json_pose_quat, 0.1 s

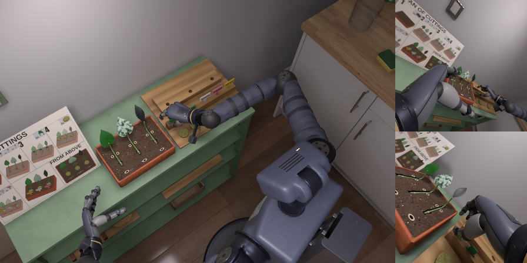R 629 -102 101, 44 11 -89, 86 23 45, 20, tips 15 22 124, 15 71 126, 6 44 74, -10 40 66, -21 39 59. L 516 303 254, 1 -98 -19, -100 -2 6, 96, tips 15 12 123, 21 -106 124, 4 -106 125, -13 -107 122, -28 -104 102. Base. Camera 56 451 1480, 29 -38 -88, -78 -63 2
{"right": {"position": [0.629, -0.102, 0.101], "rotation": [0.144, 0.594, 0.770, 0.181], "gripper": 0.020, "thumb": [0.015, 0.022, 0.124], "index": [0.015, 0.071, 0.126], "middle": [0.006, 0.044, 0.074], "ring": [-0.010, 0.040, 0.066], "little": [-0.021, 0.039, 0.059]}, "left": {"position": [0.516, 0.303, 0.254], "rotation": [0.461, 0.562, -0.526, 0.440], "gripper": 0.096, "thumb": [0.015, 0.012, 0.123], "index": [0.021, -0.106, 0.124], "middle": [0.004, -0.106, 0.125], "ring": [-0.013, -0.107, 0.122], "little": [-0.028, -0.104, 0.102]}, "base": [0.000, 0.000, 0.000]}

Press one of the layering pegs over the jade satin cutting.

{"right": {"position": [0.626, -0.105, 0.100], "rotation": [0.181, 0.540, 0.808, 0.150], "middle": [0.006, 0.043, 0.074], "ring": [-0.010, 0.041, 0.065], "little": [-0.021, 0.040, 0.059]}}
